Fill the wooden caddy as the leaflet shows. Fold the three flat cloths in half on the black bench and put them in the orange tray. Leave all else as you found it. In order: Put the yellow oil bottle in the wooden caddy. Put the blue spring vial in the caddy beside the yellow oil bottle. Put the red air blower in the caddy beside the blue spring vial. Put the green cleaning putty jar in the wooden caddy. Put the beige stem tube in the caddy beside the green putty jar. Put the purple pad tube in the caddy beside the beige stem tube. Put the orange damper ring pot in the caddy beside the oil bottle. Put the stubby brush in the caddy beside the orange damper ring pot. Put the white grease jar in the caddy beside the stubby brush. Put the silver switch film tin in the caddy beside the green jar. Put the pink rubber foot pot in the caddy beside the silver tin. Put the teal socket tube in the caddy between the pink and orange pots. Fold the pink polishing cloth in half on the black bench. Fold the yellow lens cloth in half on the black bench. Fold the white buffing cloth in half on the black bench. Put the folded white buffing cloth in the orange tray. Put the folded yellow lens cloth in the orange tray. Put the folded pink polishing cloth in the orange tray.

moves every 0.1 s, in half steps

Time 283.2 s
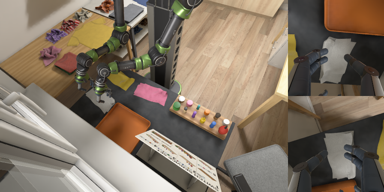C559 R385730411500600500572500569040t500471645i512528646m488528646e447688493 L420730386500600500442500418040t500529645i512472647m488472646e511682431

hold
R502498501
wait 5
R502504501t500501500m500499500 L498506499t500498500i500502500m500501500
R502512501t500505499i500497499m500497499 L495514496500498500500t500495499i500505499m500504500
R499524502t500501500i500500501m500499500 L488524493t500499500i500502500m500501500
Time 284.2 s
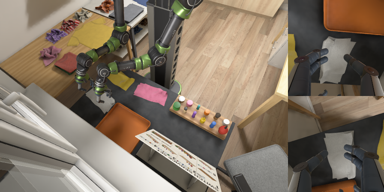C559 R385731410500600500572500569038t500472645i512528646m488527646e447688493 L420731386500600500442500418037t500527645i512473647m488473646e511681430

R499534502t500504499i500497500m500497500 L485532490t500495499i500505499m500504499
R499542502t500500501i500498501m500499501 L480538489t500499500i500501500m500501500
R499544502t500502500i500498500m500499500 L483542489t500500501i500499500
R499546502t500506499i500495499m500495499 L486544491i500499501
R499546502t500500501i500499500m500499500 L489546494i500499500
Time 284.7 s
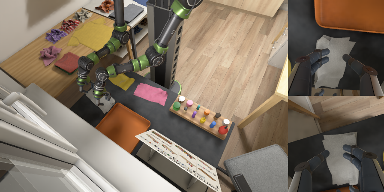C559 R384738411500600500572500569032t500476645i512525646m488525646e447689493 L416738384500600500443500418034t500526646i512475647m488475646e507680429

R500542503 L494544498
R500538503t500497501m500502501 L496542499
R502530501t500498500 L500532500
R502524501i500501500m500501500 L500524500
L500514500
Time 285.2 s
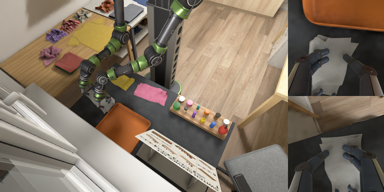C559 R384746411500600500572500569033t500474646i512524646m488525647e447689493 L415746383500600500443500418034t500526646i512475646m488475646e505679428

hold
hold
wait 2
R502500501
R502502501 L503502500
R502504501
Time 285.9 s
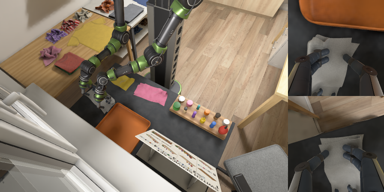C559 R384747411500600500572500569034t500474646i512525646m488525647e447689493 L415747383500600500443500418034t500526646i512475646m488475646e505678428

R502506501 L503504500
R503506500
R503506500 Lt500500499
R503508500
R502506501 L502504501
hold
R502504501i500500501
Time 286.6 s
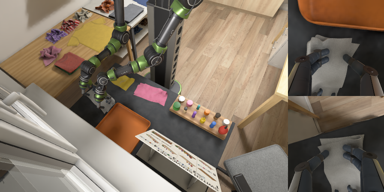C559 R384748411500600500572500569034t500474646i512525646m488525646e447688493 L415748383500600500443500418034t500526645i512475646m488475646e505678428

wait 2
Rt500505500i500496501m500496501 Lt500496500i500504500m500504500
Rm500496500
Rt500505500i500495500m500495500 Li500504500m500504500
Rt500505500i500494500m500494500 L502504501t500496500i500504500m500504500
R501504498t500505500i500499500m500495500 Li500504500m500504500
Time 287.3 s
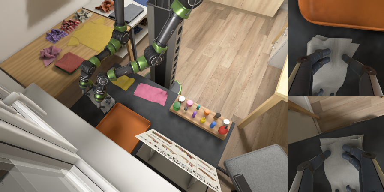C559 R384747411500600501572500569026t500479646i512524647m488521647e447688493 L415748383500600500443500418027t500523645i512479646m488479646e505678428

Rt500505500m500495500 Lt500496500i500504500m500504500
Rt500505500m500494500 Li500505500m500505500
Rt500505500m500494500 Lt500496500
R502504501t500506500m500494500 L504504501i500505500m500505500
Rt500506500m500498500 Lt500496500i500505500m500505500
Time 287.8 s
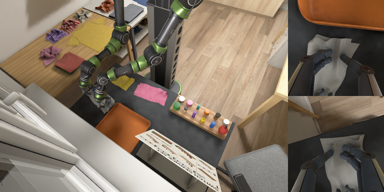C559 R384747411500600500572500569017t500486646i512524647m488517648e447688493 L415748383500600500443500418018t500519645i512484646m488483647e505678428

R502504501t500506500m500498499 L504502501t500496500i500505500m500505500
Rt500506500 Lt500496500i500505500m500505500
Rt500506499 L503504500t500496500i500505500m500505500
Rt500507500 Lt500496500i500505500m500505500
Rt500507500 Lt500496500i500505500m500505500
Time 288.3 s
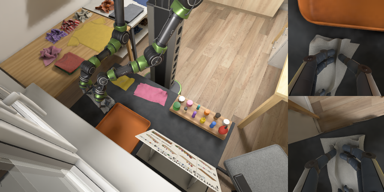C559 R384747411500600500572500569009t500494646i512524647m488516647e447689493 L415748383500600500443500418007t500514645i512490647m488489647e505678428

Rt500502500 Lt500496500i500505500m500505500
Rt500505497i500493499m500494499 Lt500496500i500505500m500506500
R502504501t500510494i500489497m500489497 Lt500496501i500506500m500506500
Rt500513493i500486497m500487496 L502502501t500495500i500506499m500506499
R500504500 Lt500494500i500506499m500507499
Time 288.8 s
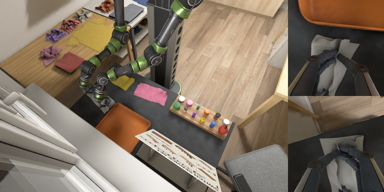C559 R384748411500600500572500569000t500501643i512516645m488513646e447689493 L415747383500600500443500418000t500510646i512495647m488494648e505678428

R500504500 Lt500495498i500504498m500505498
Ri500494498 Lt500490495i500509496m500509496
R502504501t500510495 Lt500485492i500513494m500513494
Lt500484492i500514494m500514494
L504504501i500513494
hold
Rm500488496
hold
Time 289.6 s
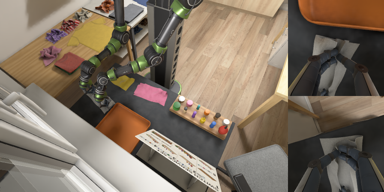C559 R384748411500600500572500569000t500501644i512515645m488513646e447689493 L415747383500600500443500418000t500508646i512496647m488497647e505678428

R502504501500500500500
L503506500
hold
hold
L504504501
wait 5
Rt500507496i500496499m500491497 L500504500t500487494i500510495m500509495
R499504502t500493500i500502500m500500499 L497504497t500500497i500497498m500497498
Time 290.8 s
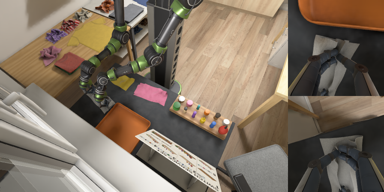C559 R384748411500600500572500569000t500501644i512515645m488513646e447689493 L415747383500600500443500418000t500508646i512496647m488496647e505678428

R497504503t500478502i500509501m500510500 L495504496t500514499i500484499m500484499
R496504502t500473502i500511501m500513500 L492504494t500519500i500480500m500484499
R495504503t500476502i500512502m500515501 L489500494t500520502i500477501m500477501
R496504505t500482500i500511502m500513501 L491500495t500516501i500481500m500480500
R496504505t500487500i500510502m500510501 L491502495t500512501i500486500m500484500
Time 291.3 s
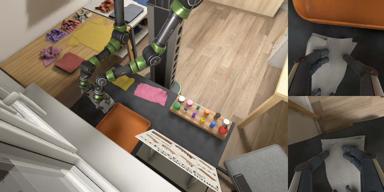C559 R383748411500600500572500569034t500473645i512523646m488526646e447688493 L413748382500600500443500418038t500527645i512472646m488473646e503677427

R496504505t500490500i500509502 L489502494t500509501i500491500m500489500
R496504505t500495501i500505502m500504501 L488502493t500499500i500501500m500501500
R495504506t500506500i500498500m500497500 L491502492t500491499i500509500m500510500
Rt500514498i500493499m500491499 L489500494t500485497i500514499m500515499
R495504506t500518496i500489498m500488498 L489500494t500485496i500514498m500514498
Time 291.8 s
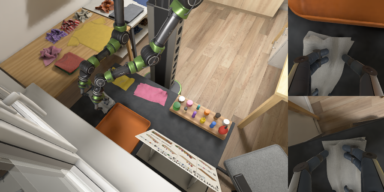C559 R382748412500600500572500569031t500476644i512523645m488525646e446688493 L411748381500600500443500418027t500520643i512476646m488477646e500675426

Rt500512497i500491498 L489500494m500510498
Rt500506499i500494499 Lt500497500m500505500
R499500502t500500501i500497500m500497500 Lt500501502i500501501m500501501
Rt500498502i500500501m500500501 Lt500503502i500499501
Rt500497502 Lt500503502
Ri500501501m500501501 Li500499501m500499501
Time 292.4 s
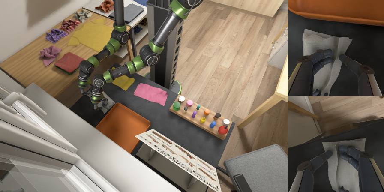C559 R381748412500600500572500569018t500482644i512516645m488518645e446688493 L410748380500600500443500418018t500517644i512482645m488482645e499674425

Rt500498501i500501501 Lt500503501
Rt500498501m500501501 Lt500502501i500499501
Ri500501501
Lm500499501
R501500498t500498500i500502501m500502500 Lt500502501i500498501m500498501
R500502497t500496501i500506502m500505501 L501500498t500505501i500495501m500495501
R497502495t500493501i500509502m500508501 Lt500508501i500493501m500492501
R498502493t500493501i500510501m500508501 L500502497t500508500i500492500m500492500
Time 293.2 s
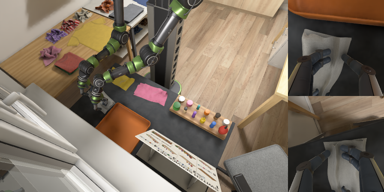C559 R381748411500600500572500569027t500476645i512520646m488522646e446688493 L410748380500600500443500418028t500524646i512478646m488479646e499674425

R498502493t500493500i500510501m500507501 L500502497t500507500i500493500m500492500
R498502493t500495500i500510501m500506501 L500502497t500504500i500494500m500493500
R498502493t500498500i500509501 L500500497i500494501m500494501
R496502492m500504500 L500500497m500495501
Rt500501500i500506501m500503500 Lm500496501
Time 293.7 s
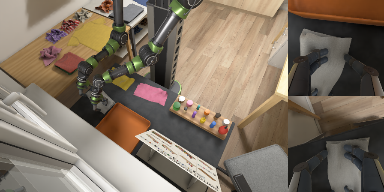C559 R380748410500600500572500570040t500471646i512528646m488529647e445688491 L409748379500600500443500418039t500528645i512472646m488472646e498673425

L501502498
Lt500499500
Rm500499500 Lt500497499i500501500m500501500
Ri500502501m500498500 Lt500494499i500504500m500504500
Ri500501501 Lt500495499
Rm500497500
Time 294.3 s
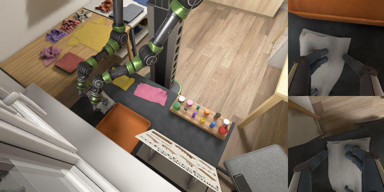C559 R379747409500600500572500570041t500472646i512529646m488530647e444688490 L409748379500600500443500418034t500524645i512473646m488473646e498673424

Ri500500501 Li500503500m500503500
Rm500497500
Lt500501501m500502500
R504498498t500504500i500496500m500495500 L503496500t500498500i500504499m500504499
R504490498i500495500 L503488500t500494499i500506499m500507499
R503478500 L502476501t500492497i500508498m500508498
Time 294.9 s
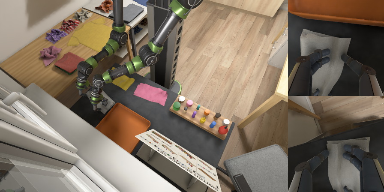C559 R379747409500600500572500569033t500475646i512526647m488524646e444688490 L409747379500600500443500418024t500520644i512478646m488478646e498673424

R504464501497500500500i500499500m500499500 L503460503t500494498i500506499m500506499
R509454508t500505498i500497499m500497499 L509452508t500506502i500497501m500497501
R516454513t500501500i500498500m500500501 L517454514
R514466514m500500501 L517466514
Rt500498501 Lm500498501
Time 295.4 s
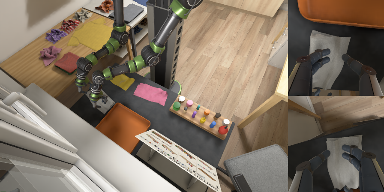C559 R381740411500600499572501570029t500477645i512523646m488523647e446688492 L411740380500600500443500418029t500524645i512477646m488477646e501676426

hold
Rm500500499
hold
hold
R506496505 L506496505
R514492511 L514494511500502500500
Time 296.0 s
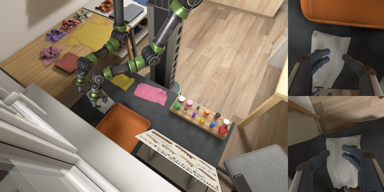C559 R381740411500600499572500570029t500476646i512523646m488523646e446688493 L411739381500600500443500418030t500524646i512477646m488477647e502676426

R522490520 L524490522500506500500
R532486531 L533486532500508500500
R538486536502500501500 L540486540500508500500
R543490540 L543492542500508500500
R544498541 L544498544500510500500
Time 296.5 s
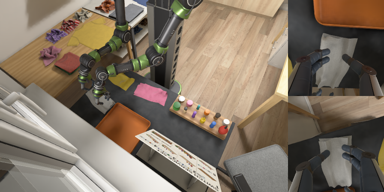C559 R386738416500600500572500569030t500476646i512523646m488523646e451689498 L416737386500600500440500420030t500524646i512477646m488477647e509680430

R543506540 L544508544500510500500
R538518539 L540518540500510500500
R532526531 L535528533500508500500
R522534523 L524534525
R514540514 L516540515
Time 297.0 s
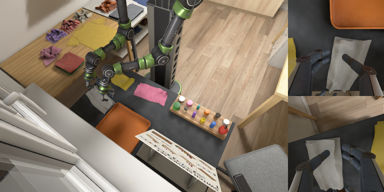C559 R393741423500600500572500570030t500476646i512523646m488523646e456690506 L423741393500600499435499424030t500524646i512477646m488477647e517684434

R508538506 L508538509
R505532504 L505532504
R503522503 L503522503
hold
hold
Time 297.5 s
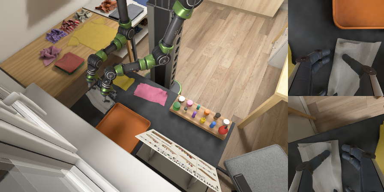C559 R394747424500600500572500569030t500476646i512523646m488523646e457690507 L424747394500600500435500424030t500524646i512477646m488477647e518685434

hold
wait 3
R503500500 L502500501
R503502500 L502502501
R503504500 L502504501
R502504501
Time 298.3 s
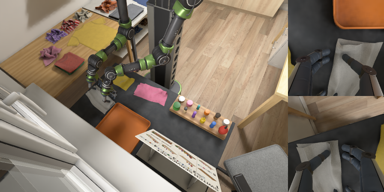C559 R394747424500600500572500569030t500476646i512523646m488523646e457690507 L424748394500600500435500424030t500524646i512477646m488477647e518685434

R502506501 L503502500
hold
R502504501 L503502500
hold
L500502500
hold
Rt500498500
R503502503
Rt500498501
hold
R502502501t500503501i500495500m500496500 Lt500496500i500504500m500505500
R498502499t500504500 L500502497
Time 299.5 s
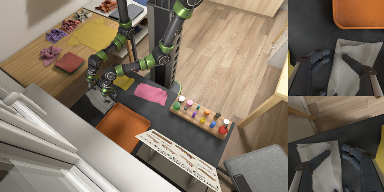C559 R394748424499600500572501569029t500476645i512522647m488522646e457690507 L424748394500600499435499424029t500523645i512477646m488477647e518685434

R497502495t500505500i500495500m500496500 L498502496t500496500i500504500m500506500
R495502493t500505500i500495500m500496500 L497502495t500495500i500504500m500506500
R493502492t500505500i500495500m500496500 L495502493t500496500i500504500m500506500
R493502492t500505500i500495500m500496500 L495502493t500496500i500504500m500506499
R493502492t500505500i500495500m500496500 L493502492t500496500i500504500m500506499
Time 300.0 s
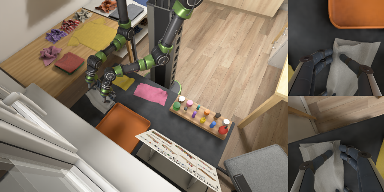C559 R392748422499600500572501569014t500484645i512515647m488516646e456690505 L423748393500600499435499424015t500517645i512484646m488486647e516684434

R493502492t500504500i500495500m500496500 L493502492t500496500i500504500m500505500
R492504491t500504500i500494500m500495500 L495502491t500496500i500504500m500504500
R492504491t500504500i500498499m500495500 L495502491t500497501i500505500m500505500
R491504492t500504500i500498499m500494500 L495502491t500497501i500505500m500506500
R492502494t500504500m500493499 Lt500496501i500506500
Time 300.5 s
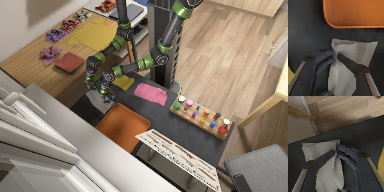C559 R391748421500600500572500569006t500490645i512514647m488514648e454690503 L422748391500600499435499424006t500511645i512487647m488490648e515683433

Rt500504501m500492499 Lt500495500i500507499m500503499
Rt500504501 Lt500495500i500507499
Rt500504501m500492499 Lt500494500i500508499
Rt500505500m500491499 L503504500t500499500
Rt500502499i500498500m500494498 Li500508499
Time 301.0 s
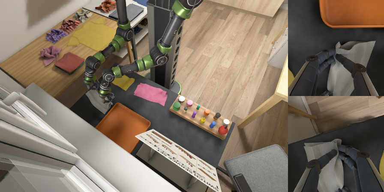C559 R390747420500600500572500570000t500495646i512513647m488511649e454690503 L421747391500600499435499424000t500507646i512492648m488491648e514683432

Rt500508496i500493498m500489495 Lt500496499i500504498m500503499
Rt500514493i500489496m500485493 Lt500490496i500508496m500507497
Rt500516492i500487495m500483493 Lt500485493i500511494m500511495
Rm500484493 Lt500484491i500514493m500513494
Lt500484492
R500504503i500490496
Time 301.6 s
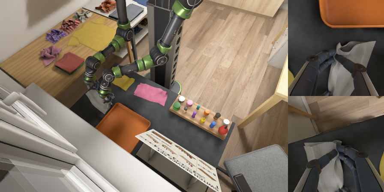C559 R390747420500600500572500570000t500496646i512510646m488510649e454690503 L421748391500600499435499424000t500506646i512493647m488491647e514683433

hold
Lt500486493i500513494m500512495
R500500503t500514493i500491496 L504500501501500498500
R500496503m500485493 L504496501m500511495
R500490503t500513493 L503490500
R502484501 L501482498t500487494i500512495
R500478500i500492497 L501478498m500510496
R500476497t500512494m500487494 L500476497
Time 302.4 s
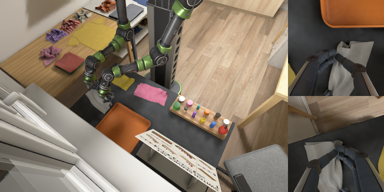C559 R390746420500600500572500570000t500497645i512510646m488508648e454690503 L421746391500600500435500424000t500505645i512493647m488492646e514683432

R498476496 L500478497
R498476493 L498478496
R498478493 L498478496
R498478493 L497476495
R497478495 L498476496
